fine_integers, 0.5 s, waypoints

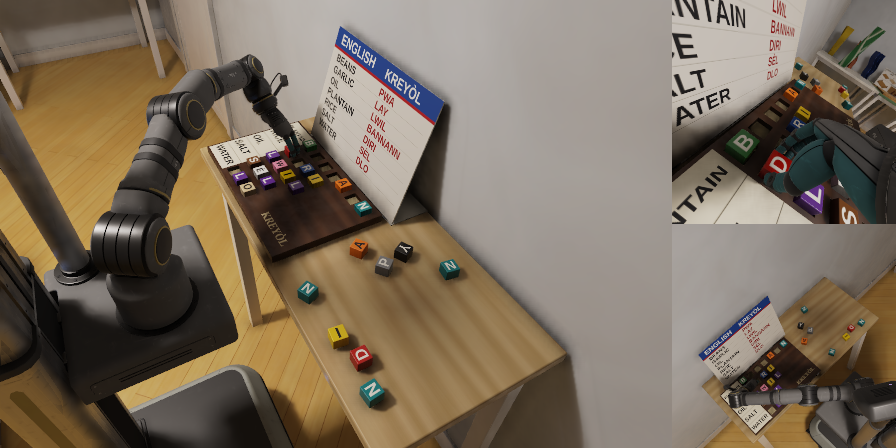R 482 328 40, 27 6 -96, 0 -100 -6, 26, tips 13 20 105, 18 57 105, 3 58 105. Base. Camera 102 -632 755, 34 64 -69, 88 -47 0
48237,32792,4042,-30564,55,-4143,2555,1276,1959,10469,1780,5743,10526,340,5805,10528,0,0,0

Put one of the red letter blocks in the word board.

48098,32976,3638,-30976,-86,-5223,2833,1275,1848,10469,1785,5848,10529,337,6019,10534,-5,-5,-4
